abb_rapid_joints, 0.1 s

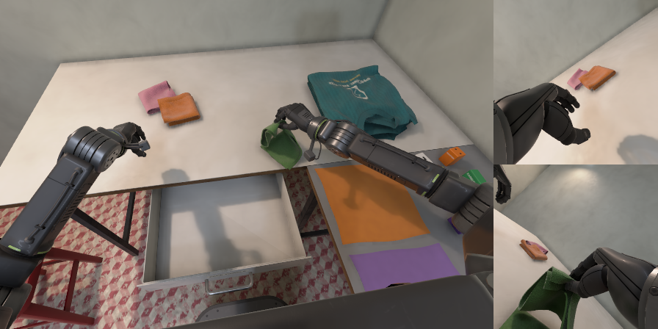R joints 37 54 -56 96 28 -2 32, 603 -182 916, 56 38 -74, 61 41 67, 1, tips 14 31 105, 18 45 106, 6 45 107, -10 38 102, -23 40 92. L joints 26 39 -30 111 19 -70 48, 573 215 913, 22 -11 -97, -97 -14 -21, 39, tips 13 -13 104, 18 -65 105, 3 -65 105, -10 -66 102, -23 -68 92. Torso joints 733. Base. Head -9 54. Camera 125 -11 1393, 57 -9 -81, -15 -99 0
T_ROB_R: MoveAbsJ [36.5,53.7,-55.9,96.0,28.0,-2.1,32.2], vmax, fine, tool0;
T_ROB_R: g_MoveTo 1.1;
T_ROB_R: Set_thumb [14.5,31.3,104.9];
T_ROB_R: Set_index [17.7,45.0,106.3];
T_ROB_R: Set_middle [5.5,45.1,106.7];
T_ROB_R: Set_ring [-10.5,38.1,102.1];
T_ROB_R: Set_little [-22.7,40.1,91.9];
T_ROB_L: MoveAbsJ [26.2,38.7,-29.9,110.5,18.9,-69.8,48.5], vmax, fine, tool0;
T_ROB_L: g_MoveTo 39.4;
T_ROB_L: Set_thumb [12.7,-13.0,104.1];
T_ROB_L: Set_index [17.9,-64.9,104.9];
T_ROB_L: Set_middle [3.0,-65.1,105.0];
T_ROB_L: Set_ring [-10.4,-65.8,102.3];
T_ROB_L: Set_little [-22.9,-67.6,92.1];
Set_torso [733.1];
Set_base [0.0,0.0,0.0];
Set_head [-8.6,54.3];

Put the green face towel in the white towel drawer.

T_ROB_R: MoveAbsJ [36.2,50.9,-55.3,92.6,27.0,0.2,31.2], vmax, fine, tool0;
T_ROB_R: g_MoveTo 0.0;
T_ROB_R: Set_thumb [16.8,63.0,88.3];
T_ROB_R: Set_index [15.9,24.5,96.7];
T_ROB_R: Set_middle [4.3,33.6,100.3];
T_ROB_R: Set_ring [-10.4,38.1,101.9];
T_ROB_R: Set_little [-22.7,40.8,91.9];
T_ROB_L: MoveAbsJ [26.1,38.8,-29.9,110.6,18.9,-69.8,48.5], vmax, fine, tool0;
T_ROB_L: Set_thumb [12.3,-12.4,103.9];
T_ROB_L: Set_middle [2.5,-64.9,105.1];
T_ROB_L: Set_ring [-10.8,-66.2,102.5];
T_ROB_L: Set_little [-22.9,-67.7,92.1];
Set_base [0.1,0.0,0.0];
